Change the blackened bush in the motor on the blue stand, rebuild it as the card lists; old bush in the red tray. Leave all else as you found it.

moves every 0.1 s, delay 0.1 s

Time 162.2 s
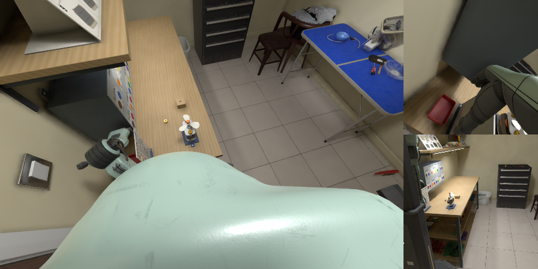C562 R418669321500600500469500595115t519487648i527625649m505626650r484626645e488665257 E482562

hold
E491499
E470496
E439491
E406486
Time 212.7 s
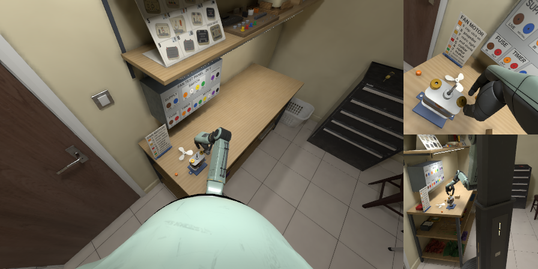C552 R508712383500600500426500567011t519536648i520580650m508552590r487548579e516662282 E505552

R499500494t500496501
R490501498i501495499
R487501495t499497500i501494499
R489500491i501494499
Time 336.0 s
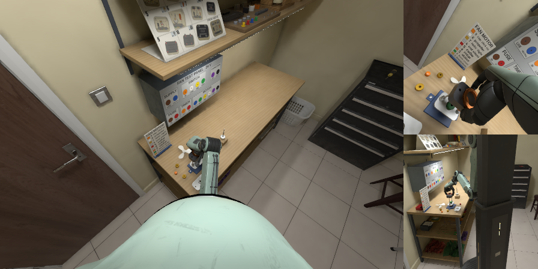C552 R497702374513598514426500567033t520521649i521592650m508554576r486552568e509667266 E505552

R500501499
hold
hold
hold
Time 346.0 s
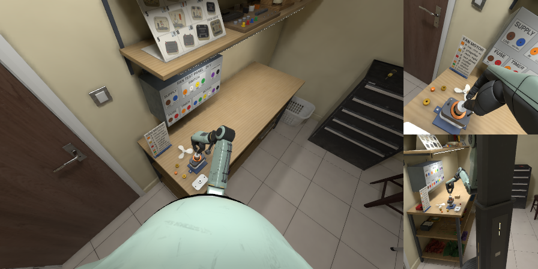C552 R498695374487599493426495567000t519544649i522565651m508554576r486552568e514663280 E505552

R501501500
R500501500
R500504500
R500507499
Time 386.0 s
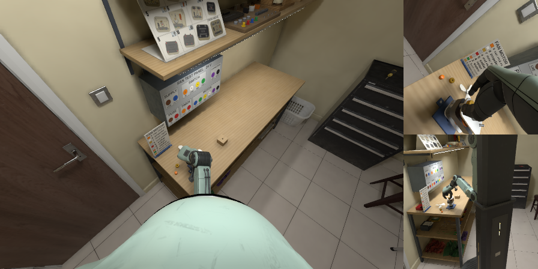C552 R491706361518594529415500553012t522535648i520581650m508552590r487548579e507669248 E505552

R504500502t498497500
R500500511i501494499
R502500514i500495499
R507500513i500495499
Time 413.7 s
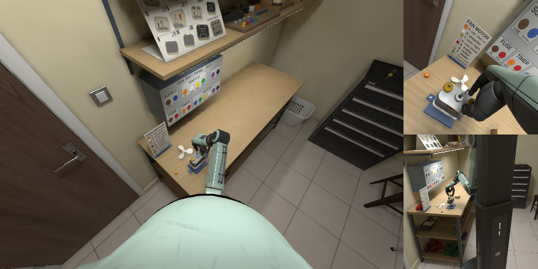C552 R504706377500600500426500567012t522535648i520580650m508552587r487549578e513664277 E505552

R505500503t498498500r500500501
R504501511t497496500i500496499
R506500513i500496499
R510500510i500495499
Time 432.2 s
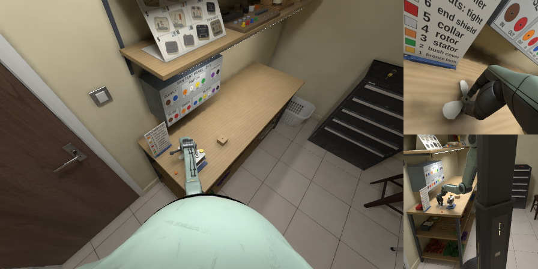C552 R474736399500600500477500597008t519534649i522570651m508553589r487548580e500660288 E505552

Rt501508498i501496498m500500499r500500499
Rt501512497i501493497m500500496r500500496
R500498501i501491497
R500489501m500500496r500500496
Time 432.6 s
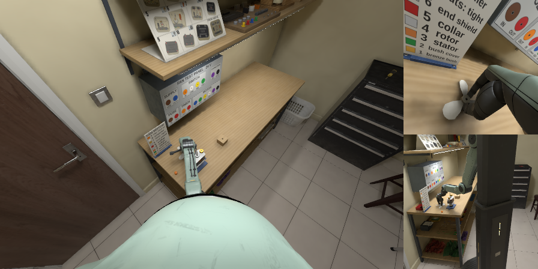C552 R474736399500600500476500597006t519537648i521570650m508553586r487548577e500660288 E505552

R501479500m500500496r500500497
R503467497m500500496r500500497
R505457494t501511497i501490497m500500496r500501497
R508453491m500500496r500501497
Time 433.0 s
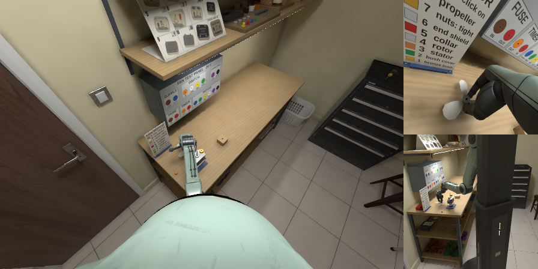C552 R475722398500600500477500597006t519537648i521570650m508553582r487548573e501661285 E505552

R512454488r500501497
R516456484i502490497m500500497r500501497
R519458481m500500497r500501497
R522462477
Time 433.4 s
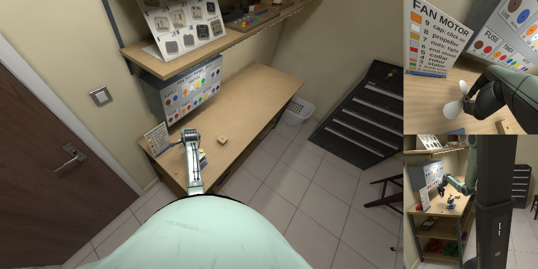C552 R481702391500600501477499597005t519537648i522570650m508553578r487550569e503664279 E505552

R525465475m500501498r500502499
R527470473
R527475472
R524486474
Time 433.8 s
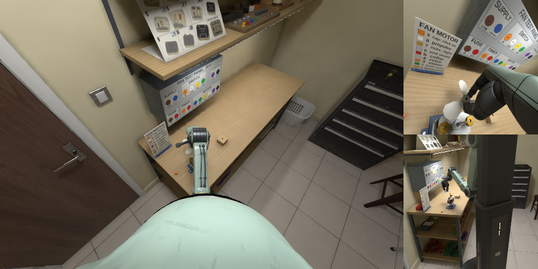C552 R493688380500600501477499597006t519537648i522570650m508554576r487552568e506666272 E505552

R520497480
R512508489
R504513496
R500510500t502510498
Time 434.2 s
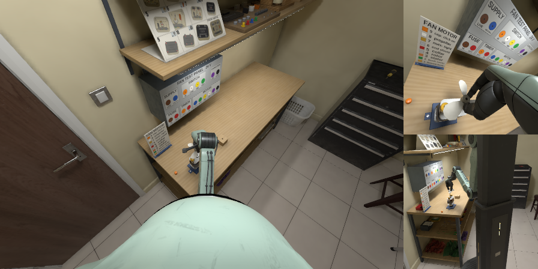C552 R498690374500600500476500597006t519537648i522570650m508554576r487552568e508667267 E505552

hold
R500500500
hold
hold
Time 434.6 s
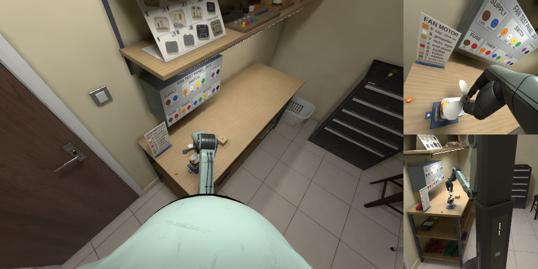C552 R498691374500600500476500597006t519537649i522570650m508554576r487552568e508667267 E505552

R501500502501500500500
R502501503501500501500
R502504502
R501505500
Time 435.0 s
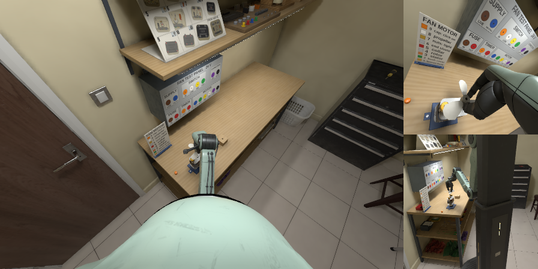C552 R499692375499600501476499597006t519537649i522570650m508554576r487552568e508667267 E505552

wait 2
R500500500
hold
R500501500
R500506500
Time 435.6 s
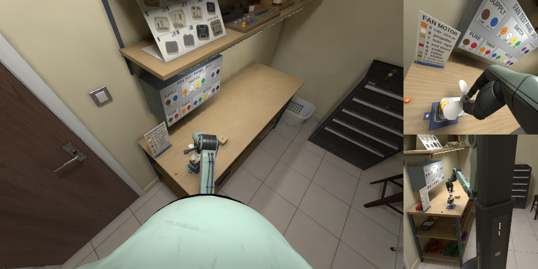C552 R499693375499600501476499597006t519537649i522570650m508554576r487552568e508667266 E505552

R500511500
R500512500
R500510500
R500508500501501500500t503510498i501490497
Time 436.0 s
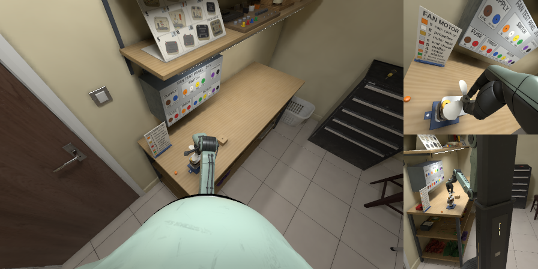C552 R499697375499600501476499597006t519537649i522570650m508554576r487552568e508667265 E505552

R500505500
R500502500
hold
hold
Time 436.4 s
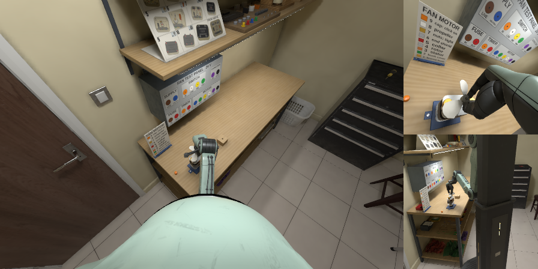C552 R499699375499600501477498597006t521537649i521570650m508554576r487552568e508668264 E505552

hold
R500500500500499500500t501505499i501495499
Rt499500500i500499500
R500500500500499500500t500499500i500501500
hold
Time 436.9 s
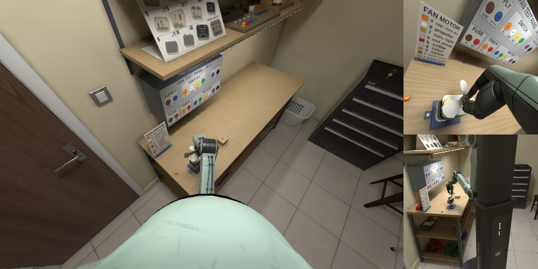C552 R499699375499600502476498597008t520536649i521571651m508554576r487552568e508667264 E505552

Rt501499500i500501500
hold
Rt500495499i499505499m500500501r500500501
R500498500t500494499i499508499m500500502r500498505
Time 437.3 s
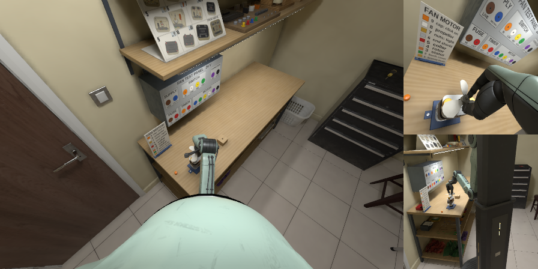C552 R499699375499600501476498597010t521535649i521573651m508554576r487552568e508667264 E505552

R500489500t499496500m500498508r500497508
R499480499t499500500m500499505r500497508
R497477498500497500500m500499508r500499506
R492480496499494500500m500500506r500500504
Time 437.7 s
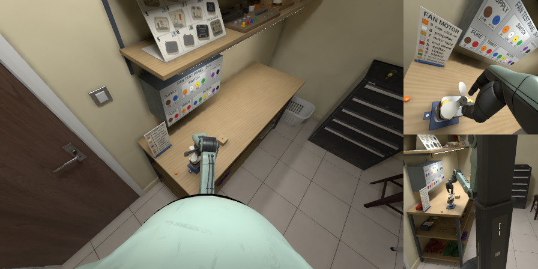C552 R499693375499600502475498597017t520531649i520581650m508553582r487548576e508667266 E505552

R481491491499490500500m500500506
R470503486500485500500
R463515482500483500500m500500502
R461523481499483500500
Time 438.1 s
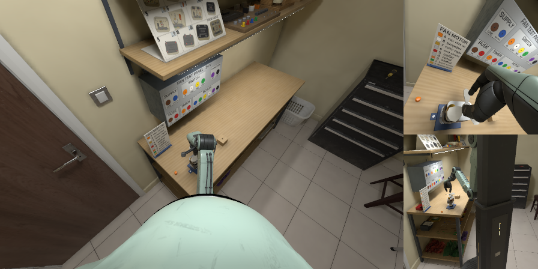C552 R489691370500600501458499591016t520531648i520581650m508552588r487549579e507668263 E505552

R463530482499483500500
R466535484500484500500
R470539486500486500500
R475542487500488501500
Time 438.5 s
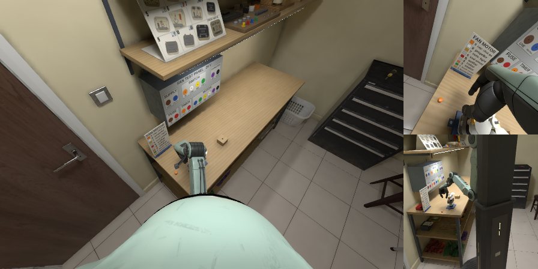C552 R473705362501600500437500577016t520531648i520581650m508552589r487549579e506668258 E505552

R481544491500491501500
R488542494500493501500
R494533497500495501500
R498523499
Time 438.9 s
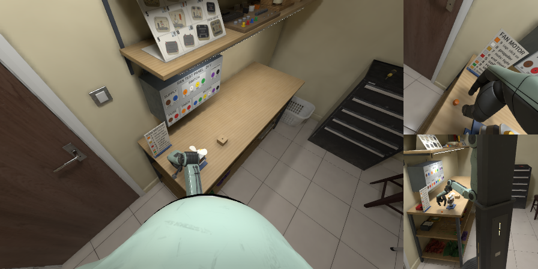C552 R466723358500600500427500568016t520531648i520581650m508552589r487549579e505668257 E505552

R500511500
R501503499500500500500
R500500500
hold
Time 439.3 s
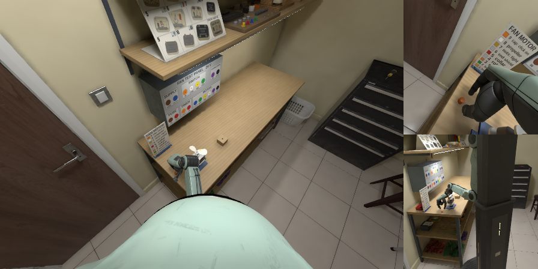C552 R465728358500600500426500567016t520531648i520581650m508552589r487549579e505668257 E505552

hold
hold
R496506500i500501500
R492512500t500504499i500497499
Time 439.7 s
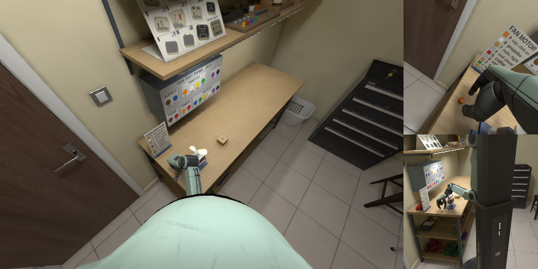C552 R464729358500600500426500567016t520531648i520581650m508552589r487549579e505668257 E505552

R494516500t500501500i499500500
R498516500
R500513500t500503500i500497500m500500499r500500499
R500508500t500508498i501492498m500500496r500500496
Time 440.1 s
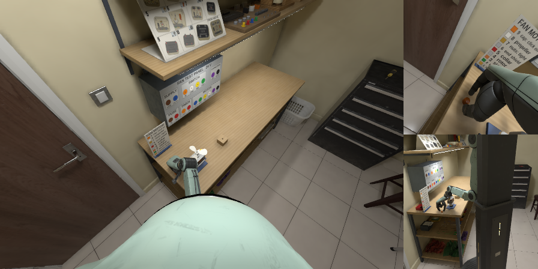C552 R463735358500600500426500567014t520533648i520580650m508552589r487549579e505668258 E505552

Rt500509498i501491498
R500501500t500497501i500503501m500500502r500500502
Rt500494502m500500503
Rt500493502i499505502
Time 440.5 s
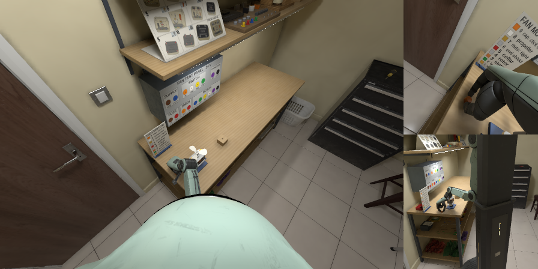C552 R463736358500600500426500567011t520535648i521578650m508552588r487549579e505668258 E505552

Rt500500501i499500500m500501501r500500501
Rt500506500i500495500
Rt500508500i501493500
Rt500507499
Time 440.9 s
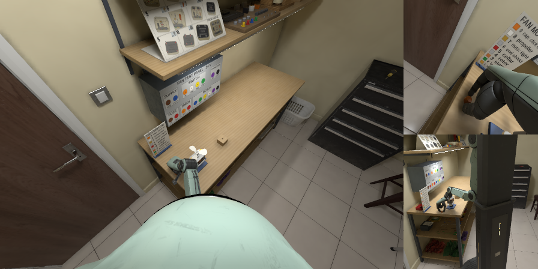C552 R463736358500600500426500567007t520538649i521576650m508553589r487549580e505668258 E505552

Rt500506500i501494500
Rt500503499i500496499
Rt500508497i501491497m500500498r500500497
R500500500t501513495i502487495m500499496r500500496
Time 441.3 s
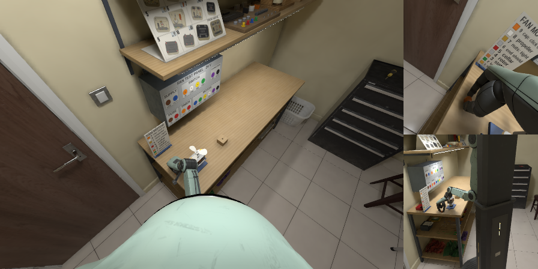C552 R463736358500600500426500567004t520540649i521573650m508553589r487549579e505668258 E505552

R500498500
R500489500t501513496i502488496m500500496r500500497
R501479500m500500496r500500497
R504466502m500500496r500500497
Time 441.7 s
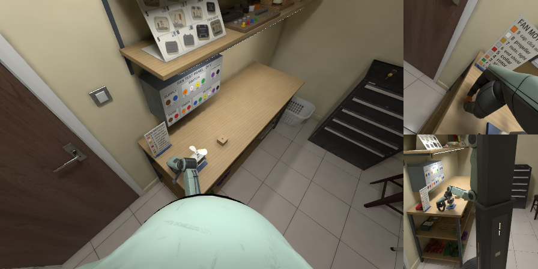C552 R463731358500600500426500567003t520541648i521573650m508553584r487549574e505668257 E505552

R508457504m500500496r500501497
R514453506m500500496r500501497
R519454509
R524457512m500500497r500501497
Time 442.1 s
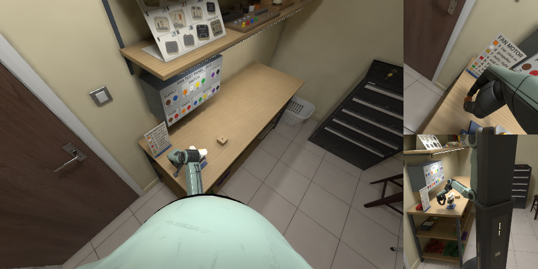C552 R469712361500600501426499567003t520541648i521573650m509553579r487550571e505668260 E505552

R528460513
R531463514m500501498r500501498
R534465515
R537469517
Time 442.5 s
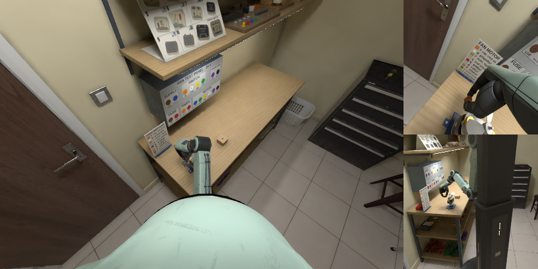C552 R482695367500600500426499567003t520541648i521573650m509553576r487551568e507666269 E505552

R537475517
R533485515
R526495512
R515506507
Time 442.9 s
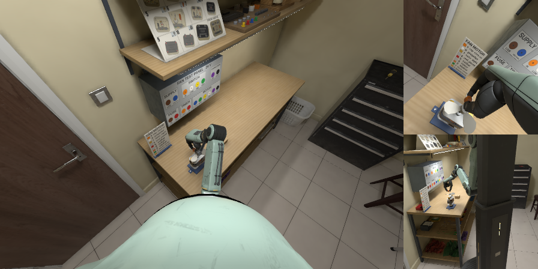C552 R496688373499600500426500567003t520541648i521573650m509554576r487551568e511664278 E505552

R504512502
R500509500
hold
hold
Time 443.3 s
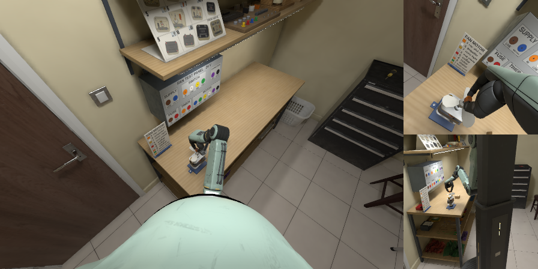C552 R498691374500600500426500567003t520541648i521573650m509554576r487551568e512664278 E505552

R500501499
R500503499
R499505499
R499506499
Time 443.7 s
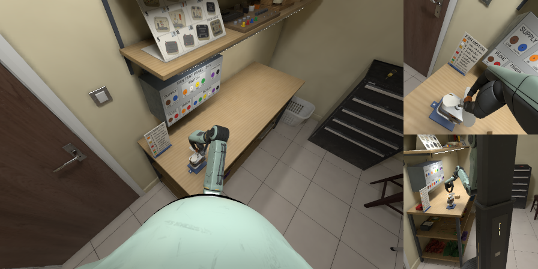C552 R498693374500600500426500567003t520541648i521573650m509554576r487551568e512664277 E505552

hold
hold
hold
R500503500
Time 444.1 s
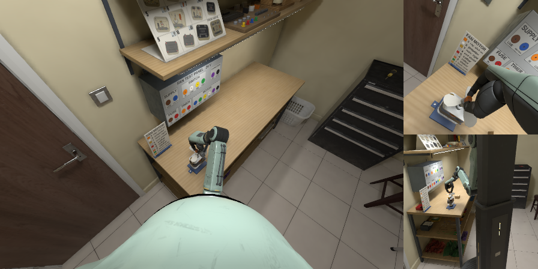C552 R497694374500600500426500567003t519541648i521573650m509554576r487551568e512664277 E505552

R500506500t502513496r500501499
hold
hold
R500500500
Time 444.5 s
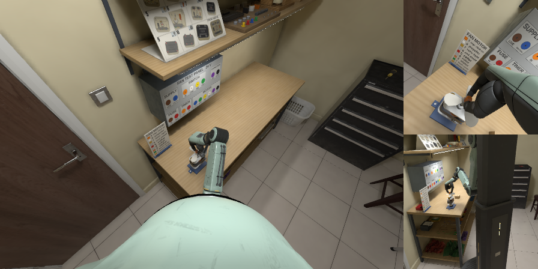C552 R497695374500600500426500567003t520541648i521573650m509554576r487552567e511664276 E505552

hold
Rt501509498i501490498
R500500500500499500500t500503499i500497499
Rt500499500i500500499
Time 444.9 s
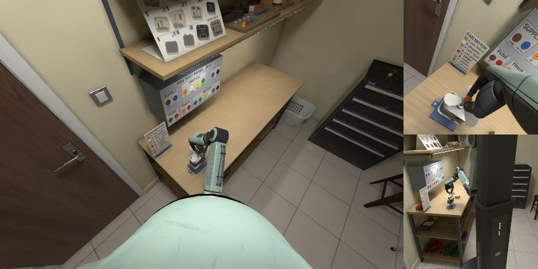C552 R497695374500600500425500567004t520540648i521573650m509554576r487552567e512664276 E505552

Ri500500499
Ri500501500
Rt500499500
Rt500497500i499503500
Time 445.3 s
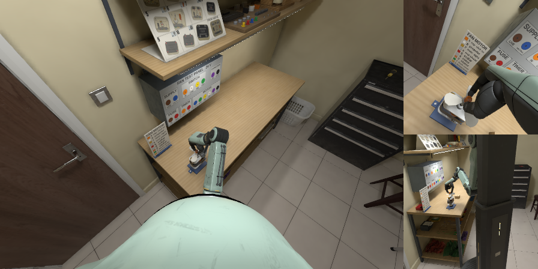C552 R497695374500600500425500566006t520539648i521575650m509554576r487552567e512664277 E505552

Rt500495500i499504500
R500499500m500500501r500499501
R500494501m500501504r500498506
R500489501500501500500m500499505r500497508
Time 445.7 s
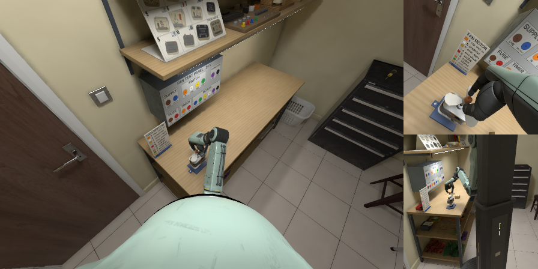C552 R497694374500600500425500566013t519534648i520579650m509554578r487551569e512664277 E505552

R500488501t500499500m499499509r500497508
R500490500r500499506
R500493500m499501505r500500504
Rm500500503
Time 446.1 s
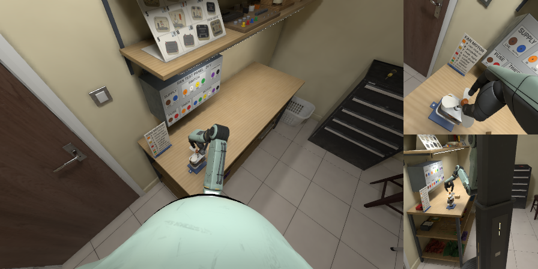C552 R498690374500600500426500567014t519534648i520580650m508553586r487548578e512664278 E505552

Rm500500503
Rr500500501
Rt500501500i500498500m500500502
Rt500504500i501495500
Ri501495500
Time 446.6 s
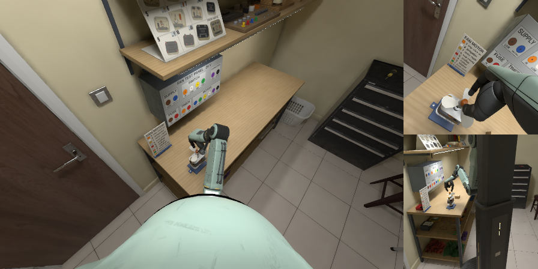C552 R497690374500600500426500567013t519534648i520579650m508552589r487548580e512664278 E505552

Rt500504500i501495500
Rt500503500i500495500
Rt500503500i500495500
Rt500503500i500495500
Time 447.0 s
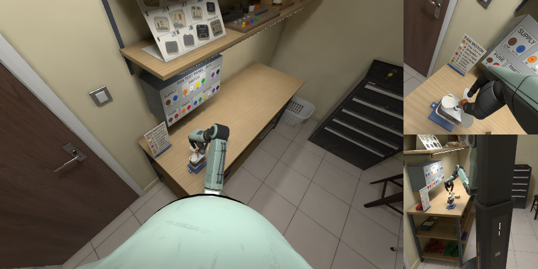C552 R497690374500600500426500567004t520539648i521572650m508552590r487548580e512664278 E505552

Rt500504500i501495500
Rt500504500i501495500
Rt500504500i501494500
Rt500504500
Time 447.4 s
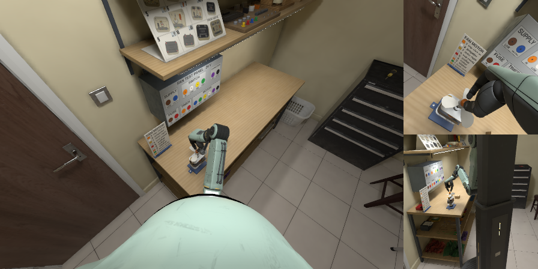C552 R497690374500600500426500567000t520543648i522566651m508552590r487548580e512664278 E505552

Rt499504500
Rt500504500
R500503500t500504500
R500505500t500502499i500496499m500500499
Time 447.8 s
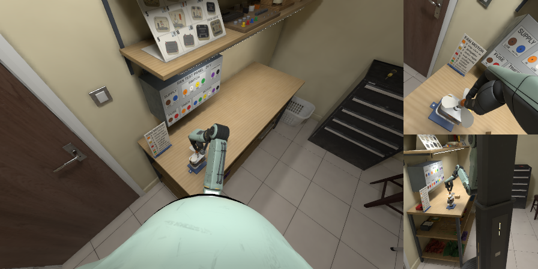C552 R497690374500600500426500567000t520547649i522564651m508552590r487548580e512664278 E505552

R500506500t500503498i500494498m500500497r500500498
R500507500i501494498m500500496r500500496
R500508500m500500496
R500510499t501508498i501493498m500500496r500500497
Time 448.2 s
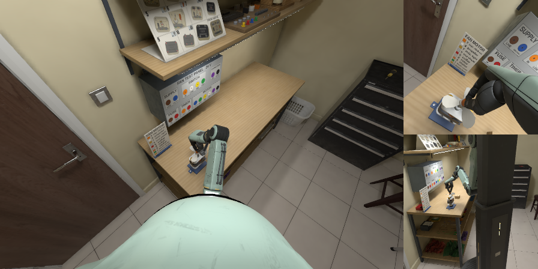C552 R497692374500600500426500567000t519546648i523561650m508552586r487549577e512664278 E505552

R500513499t501511497i502490497m500500496r500500497
R500515499m500500496r500500497
R500517499m500500496r500500497
R501519499m500500496r500501497
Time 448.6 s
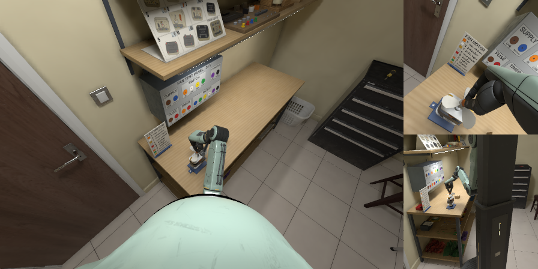C552 R497693375499600501426499567000t519546648i523560650m508552581r487549573e512664279 E505552

hold
Rm500501497r500501497
hold
hold
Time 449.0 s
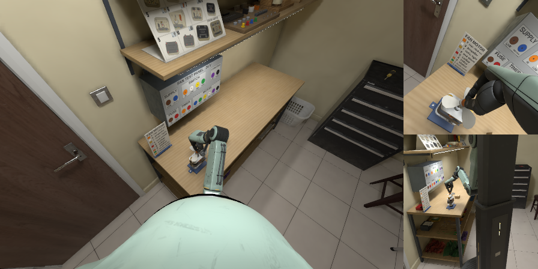C552 R497693376499600502426498567000t519546648i523560650m508553577r487550570e512664279 E505552

R500512498t501509498i501494498
R500505498t501500499i499504500m500499505r500499504
R500500499t500490500i497517502m500500507r500499509
R501497499t500486500i497521501m500498510r500499510
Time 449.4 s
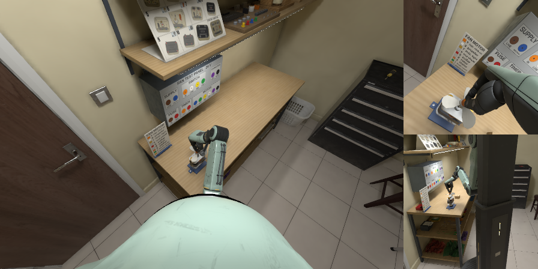C552 R497692374500600500426500567000t519546648i523562650m508553579r487549571e512664278 E505552

R501496499i498518500m500500509
R500496500i499507498m500500503
Ri500500499m500501502
Rm500500501
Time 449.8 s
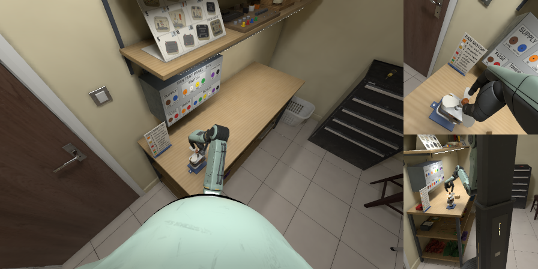C552 R497691374500600500426500567014t519533648i520581650m508553588r487548580e512664278 E505552

hold
hold
R500502499
R500504500
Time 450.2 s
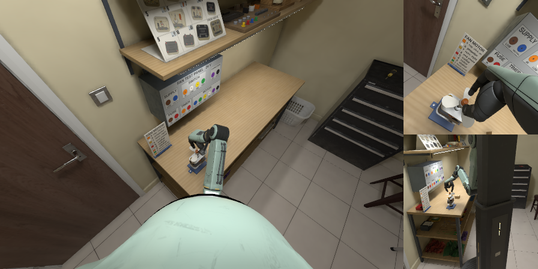C552 R497691374500600500426500567015t519533648i521580650m508552589r487548580e512664278 E505552

R500507500
R500509500
R500509500
R500507500
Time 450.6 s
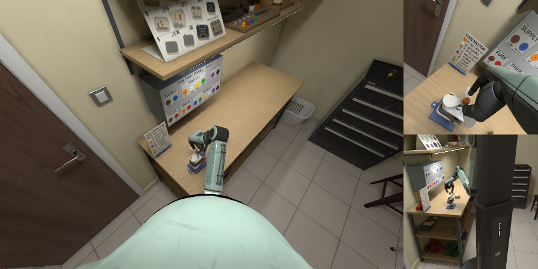C552 R497694374500600500426500567015t519533648i521580650m508552589r487548580e512664277 E505552

hold
R500501500
hold
hold
Rt500503500i500497500
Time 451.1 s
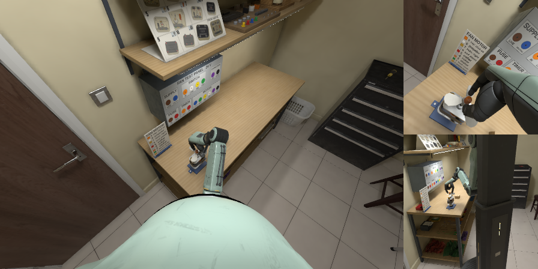C552 R497696374500600500426500567015t519533648i521580650m508552589r487548580e511664277 E505552

Rt500504500i500496500
Rt500504500i500496500
Rt500504500i500495500
hold
